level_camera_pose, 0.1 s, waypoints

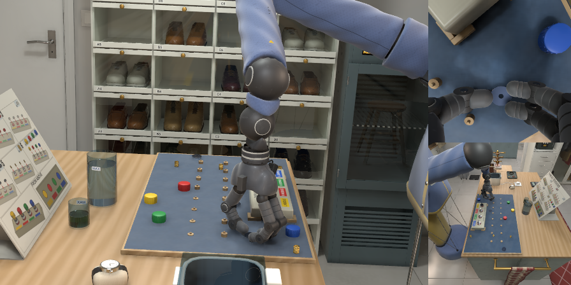R 106 596 1272, 0 100 0, 75 0 -66, 16, tips 0 -21 157, 15 18 159, -15 18 160. Camera 610, 1 29 96, 100 -4 0
R527649568500600500575500434016t500500500i500500500m500500500

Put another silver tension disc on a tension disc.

R527649568500600500576500435013t500502500i500498500m500498499
